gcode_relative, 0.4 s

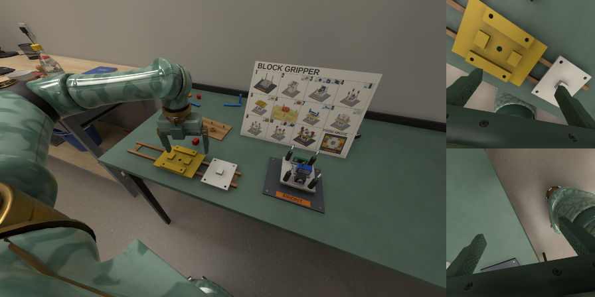R 387 -350 198, 1 0 -100, -100 5 -1, 110. L 419 295 106, 0 -1 -100, 45 -89 1, 110. Base. Head 29 46. Camera 185 39 445, 61 33 -72, 48 -88 0

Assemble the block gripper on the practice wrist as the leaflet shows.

T2 G91 G1 X1.7 Y46.1 Z-15.9 A-0.1 B0.1 C-16.8 S109.7
